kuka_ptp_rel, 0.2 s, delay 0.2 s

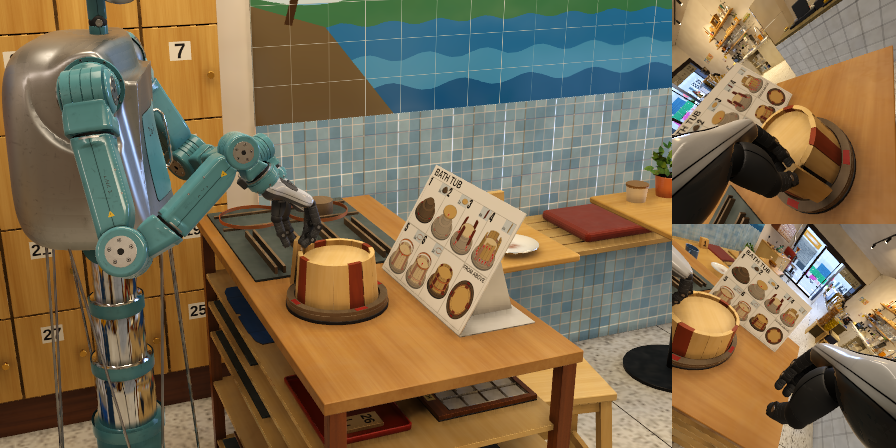R joints 8 25 -1 130 26 -95 11, 404 -264 263, 0 1 -100, 99 14 0, 19, tips 15 30 125, 21 64 126, 4 64 125. L joints 24 14 -48 105 9 -78 32, 421 36 157, -3 1 -100, -94 35 4, 6, tips 15 -38 124, 21 -59 125, 4 -59 125. Torso joints 499. Base. Camera 332 -1879 864, 9 94 -33, 99 -10 -1

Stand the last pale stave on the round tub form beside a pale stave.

R: PTP_REL {A1 -0.07, A2 -0.02, A3 -0.03, A4 -0.16, A5 -0.04, A6 0.19, A7 -0.06}
R: GRIP(19.6)
L: PTP_REL {A1 0.14, A2 0.64, A3 -0.89, A4 -1.10, A5 0.19, A6 2.95, A7 0.07}
L: GRIP(0.0)
